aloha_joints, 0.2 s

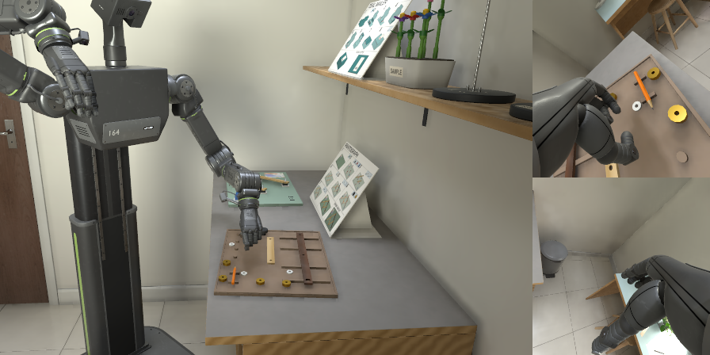R joints -2 122 23 116 -74 62 -140, 454 -306 529, 0 0 -100, 100 0 0, 81, tips 13 -10 103, 18 89 104, 3 90 105, -11 90 102, -24 88 86. L joints 8 29 -25 104 37 -61 -12, 464 151 69, -1 0 -100, -78 63 1, 17, tips 14 -19 91, 14 -60 91, 5 -37 63, -8 -34 55, -18 -33 50. Torso joints 864. Base. Camera 1264 -676 657, -63 72 -30, 74 67 3
[0.135, 0.511, -0.441, 1.808, 0.647, -1.062, -0.208, 0.21, 0.014, -0.019, 0.091, 0.014, -0.060, 0.091, 0.005, -0.037, 0.063, -0.008, -0.034, 0.055, -0.018, -0.033, 0.050, -0.028, 2.137, 0.405, 2.029, -1.300, 1.085, -2.451, 1.00, 0.013, -0.010, 0.103, 0.018, 0.089, 0.104, 0.003, 0.090, 0.105, -0.011, 0.090, 0.102, -0.024, 0.088, 0.086, 0.864, 0.000, 0.000, 0.000]

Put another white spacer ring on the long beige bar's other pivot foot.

[0.282, 0.414, -0.535, 1.592, 0.726, -1.022, -0.396, 0.21, 0.014, -0.018, 0.091, 0.014, -0.060, 0.091, 0.005, -0.037, 0.063, -0.008, -0.034, 0.055, -0.018, -0.033, 0.050, -0.024, 2.136, 0.405, 2.031, -1.298, 1.088, -2.451, 1.00, 0.013, -0.010, 0.103, 0.018, 0.089, 0.104, 0.003, 0.090, 0.105, -0.011, 0.090, 0.102, -0.024, 0.088, 0.086, 0.864, 0.000, 0.000, 0.000]
